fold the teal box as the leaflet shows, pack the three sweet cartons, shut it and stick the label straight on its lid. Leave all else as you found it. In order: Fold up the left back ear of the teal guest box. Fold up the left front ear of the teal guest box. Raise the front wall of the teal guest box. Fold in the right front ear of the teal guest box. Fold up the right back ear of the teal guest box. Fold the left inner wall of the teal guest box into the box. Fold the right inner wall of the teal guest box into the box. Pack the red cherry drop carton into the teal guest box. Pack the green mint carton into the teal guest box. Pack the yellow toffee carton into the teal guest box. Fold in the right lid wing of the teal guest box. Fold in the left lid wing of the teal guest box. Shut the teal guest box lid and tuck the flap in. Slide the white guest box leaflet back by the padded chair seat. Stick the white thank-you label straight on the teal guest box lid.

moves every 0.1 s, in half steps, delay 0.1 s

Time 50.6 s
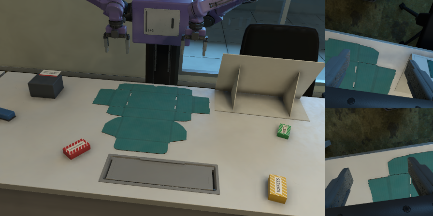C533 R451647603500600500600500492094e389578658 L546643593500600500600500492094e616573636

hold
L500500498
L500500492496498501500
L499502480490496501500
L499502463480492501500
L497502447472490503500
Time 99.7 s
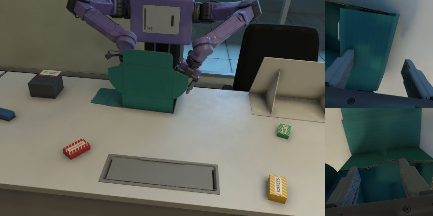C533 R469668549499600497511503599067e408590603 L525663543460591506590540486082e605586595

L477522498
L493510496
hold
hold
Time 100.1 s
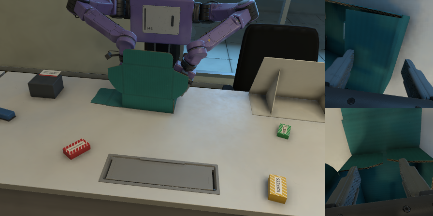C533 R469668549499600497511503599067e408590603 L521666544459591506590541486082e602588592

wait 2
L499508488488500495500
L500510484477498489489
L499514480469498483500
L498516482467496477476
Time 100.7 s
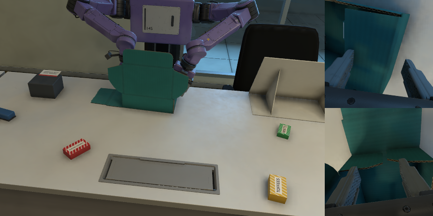C533 R469668549499600497511503599067e408590603 L521667543462592500591538483082e602586593

L496522483471494474500
L496524484472494472464e443450496
L499528482472492472500e434454494
L503532481471492474487
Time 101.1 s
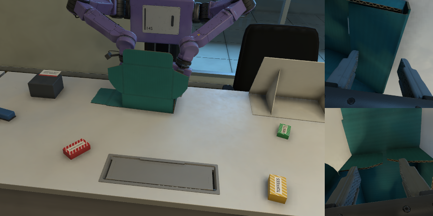C533 R469668549499600497511503599067e408590603 L520669542475595481596521481052e595578593

L503536479469492477500
L505540478468492481494
L504540474466494488495
L504538474468496496495
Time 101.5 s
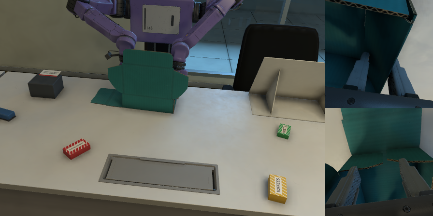C533 R469668549499600497511503599067e408590603 L521674539490592463598504483034e581570592

L507530480473498501496
L512524482480498503466
L513516486488500501500
L510508489
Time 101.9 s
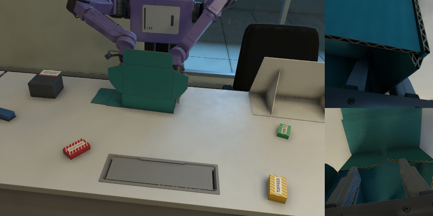C533 R469668549500600497511503599067e408590603 L522679537491584447599501484031e575570591

L502502491
L500500492
L500502492
L500506494
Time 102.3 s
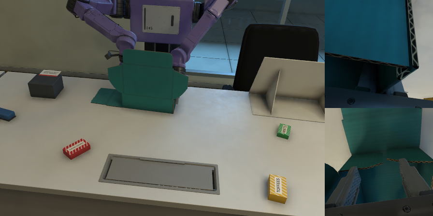C533 R469668549499600497511503599067e408590603 L523679536491583445599500484013e576570591

L500510494
L500512494500498500509
L500518494500498498500
L502524493499498496500
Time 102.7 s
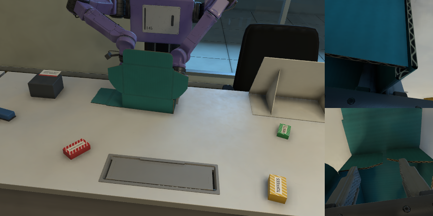C533 R469668549499600497511503599067e408590603 L523679536491583445599500484014e576571591

L502530493500500494500
L504534493500498494500
L504534493499498494500
hold
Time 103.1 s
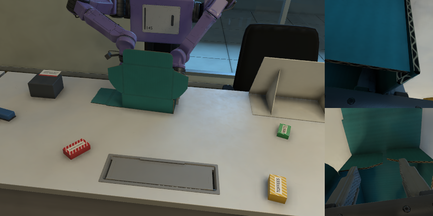C533 R469668549499600497511503599067e408590603 L523680536493583445599499484015e575571591

hold
hold
hold
L500524492496502499500
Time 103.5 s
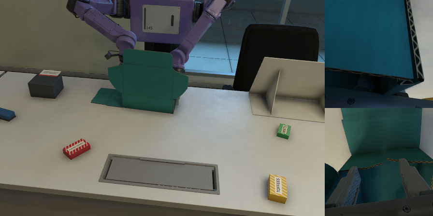C533 R469668549500600497511503599067e408590603 L523681536494584446599497485015e574571590

hold
R496528499506502499500
R493512506506514499500
R485496514506530499491
R470490520506542499500
R455488520504546499484
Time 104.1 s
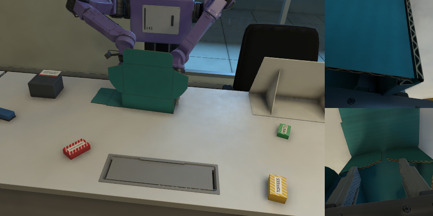C533 R468668550500600498518502598063e407589604 L523681536494584446599497484015e574571591

R444490514502544500500e457488536 L502524491
R437496514502544500489
R435500512502544500500
R437502512502544500492
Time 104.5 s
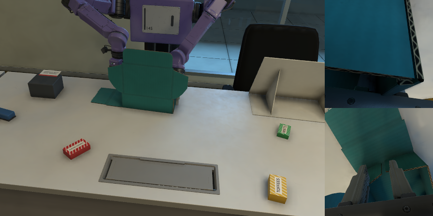C533 R457665555500600499547501588036e399586611 L523681536494584446599497484015e574571591

R440506509502544501500
R442510507502544501495
R445516504500544502500e472506528
R447520501500544500494
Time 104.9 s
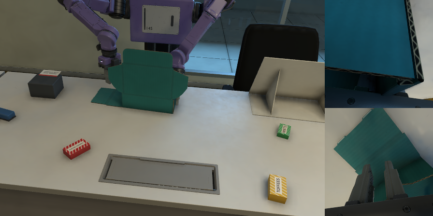C533 R448665557500600499566501575023e395584616 L523681536494584446599497484015e574571591

R449524501502544500500
R450526498502544500495
R452528498502544501500
R452528498500542502497
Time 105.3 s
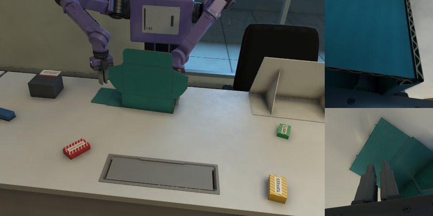C533 R439669558500600500584500554012e390586620 L523681536494584446599497484015e574571591

R452528498500544500500
R452528498500544500493e480514519
R454528497500544500500
R458528498502542500500
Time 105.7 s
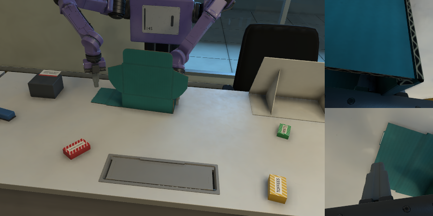C533 R429673559500600499597500526000e387588624 L523681536494584446599497484015e574571591

R468532498502544500500
R483536496500544500500
R497540495500542502500
R507542494500538502500
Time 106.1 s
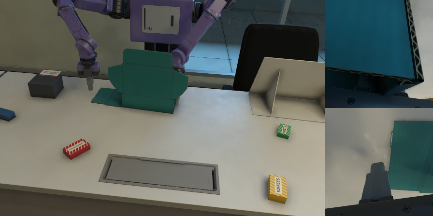C533 R424678559500600500600500503000e386589625 L523681536494584446599497484015e574571591

R511544493500528500500
R511544493500516500500e508518482
R513532493e507514486
R515518494
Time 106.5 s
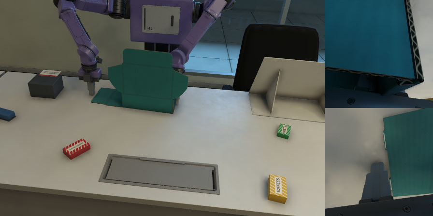C533 R425685559500600500599500484000e388590621 L523681536494584446599497484015e574571591

R521518493
R527514493 L502524491
R529502493
R525486492
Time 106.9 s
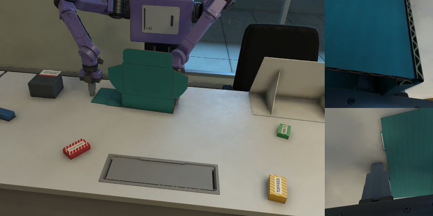C533 R426685559498600500599502484000e389590620 L523681536494584446599497484015e574571591

R525464492
R534444489
R549438490e510474499
R559442489e515476494 L500524492
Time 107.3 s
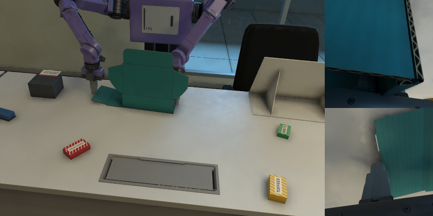C533 R430679558498600500598502483000e391585620 L524681536494584446599497485015e575571591

R561454487501500498500e523478484
R555468488501500498500
R513492493501500496500
R461518502500500494500
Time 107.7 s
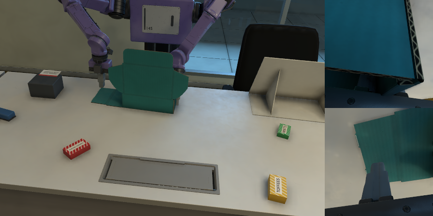C533 R440670556500600500599500483000e395582617 L524681536494584446599497485015e574571591

R421542508499500490500 L500524492
R420558508498500486500e446548547
R441570505498500484500e457554534
R467574500498500486500e473548517
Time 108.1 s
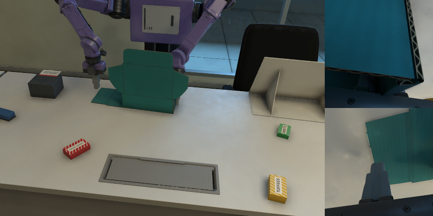C533 R430675558505600499598495483000e388587623 L524681536494584446599497485015e574571591

R485554498498500490500e487534505
hold
hold
hold
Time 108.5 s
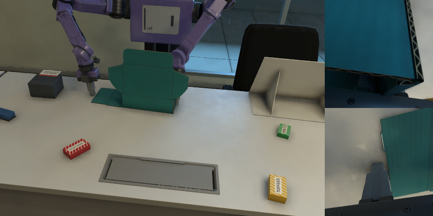C533 R426685559512599498598488483000e384593626 L524681536494584446599498485015e574571591

R501504496
R501506496502500501500
R501508498503500514500
R504510499506500523500
R508510498505500521500
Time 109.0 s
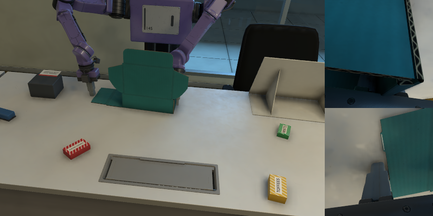C533 R426685559507600498598492483000e386591623 L524681536494584446599497485015e574571591

R512510497
R516510496
R517506496
R517494494
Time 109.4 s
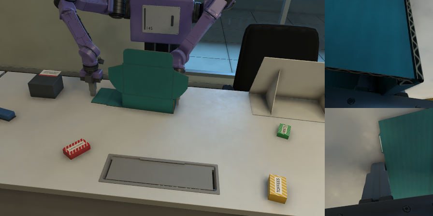C533 R427685559500600500599500483000e389590621 L524681536494584446599497484015e574571591

R515478492
R521456493
R532444490e507478502 L500524492
R546440486e512476497
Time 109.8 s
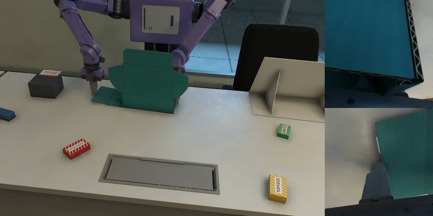C533 R428682559499600500599501483000e390588621 L524681536494584446599498484015e575571591

R558446485e520474489
R570456484500500498500e530474480
R568472485
R523500492500500494500
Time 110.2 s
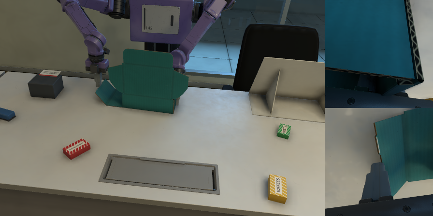C533 R436670558499600500599501483000e393582619 L524681536494584446599497484015e574571591

R461520502500500492500
R423544507499500488500
R420560508498500486500e443554545
R443570504498500486500
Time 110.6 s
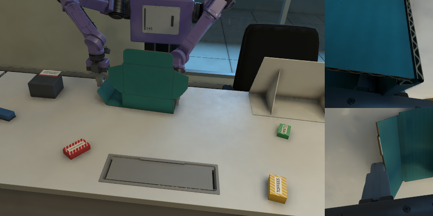C533 R432673558504600500598496483000e388587623 L524681536494584446599497484015e574571591

R467572500498500486500
R487552497498500490500
R495528497
R499508496
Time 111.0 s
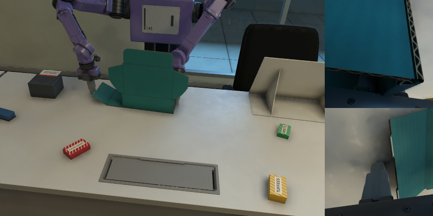C533 R426684559511599499598488483000e384592626 L524681536494584446599497485015e574571591

hold
hold
R515494494501500498500
R531482492501500496500
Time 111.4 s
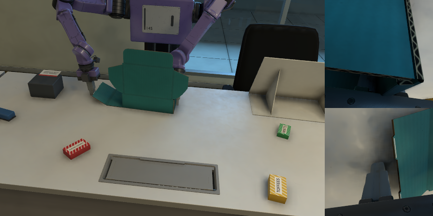C533 R426684559512599498598488483000e384593626 L524681536494584446599497484015e574571591

R541466490499500490500
R545454489498500486500
R548444488498500482500
R556438486499500482500e499494504
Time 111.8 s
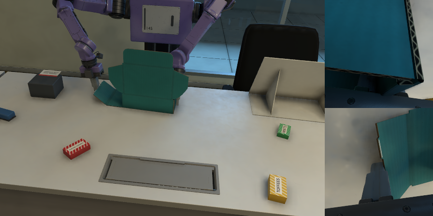C533 R434676558519598497597480483000e385590626 L524681536494584446599497484015e574571591

R564438484499500482500e504490499
R570442484498500482500e509486494
R576446483498500482500e514484488
R578450482498500482512e514488484
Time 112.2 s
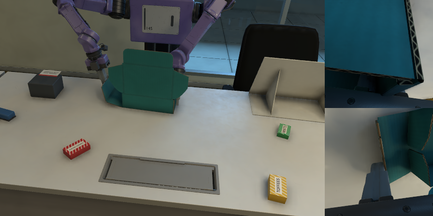C533 R444666556529596495594471484000e385589626 L524681536494584446599497484015e574571591

R578464482498500484500
R578482482498500486538
R576508483499500490500
R572530484500500492540
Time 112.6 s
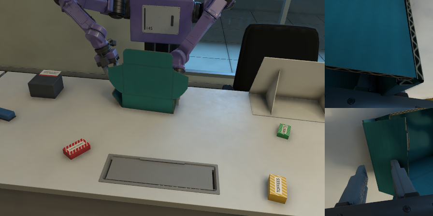C533 R460660554538592494591462484047e390586620 L524681536494584446599497484015e574571591

R570544484
R566546485e536514456
R547534488e527512468
hold
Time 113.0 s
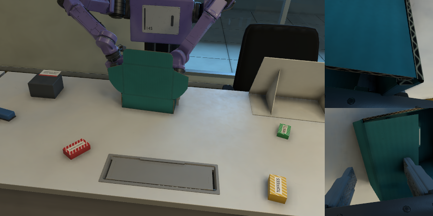C533 R470666552540592494590460484081e395587614 L524681536494584446599497484015e574571591

hold
hold
hold
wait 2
R499506488489500507500
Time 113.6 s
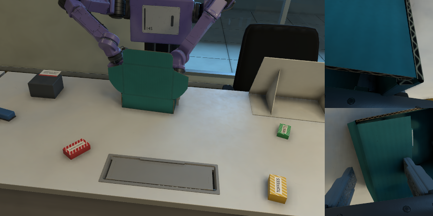C533 R472667552540591493590460484081e397588613 L524681536494584446599497484015e574571591

R496508483479502516489
R495512481475502525500
R496516483477504531481
R498522484480506534500
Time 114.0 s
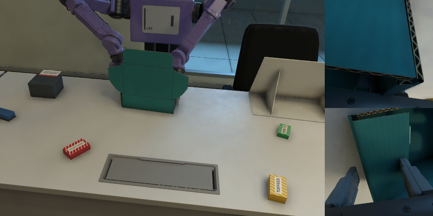C533 R471668550528594481594469488058e400582612 L524681536494584446599497484015e574571591

R498526484480506536488
R496528484482508535500e570456476
R492532484482508534493e572466475
R489534482479510530500e572474475
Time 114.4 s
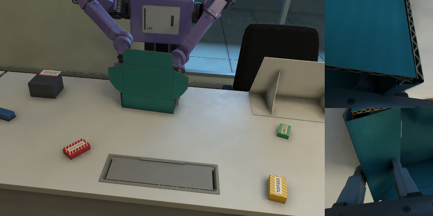C533 R471671548509595470598486486040e409575609 L524681536494584446599497484015e574571591

R489538480474508527495e575480477
R490538478470506522500e564492477
R488538478471504516495e549500481
R485530483475502508500
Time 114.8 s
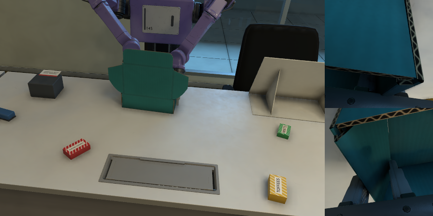C533 R469677545493589455599499483031e421571605 L524681536494584446599497484015e574571591

R482528488481502505490
R483518492488500503469
R492510492
R498504492
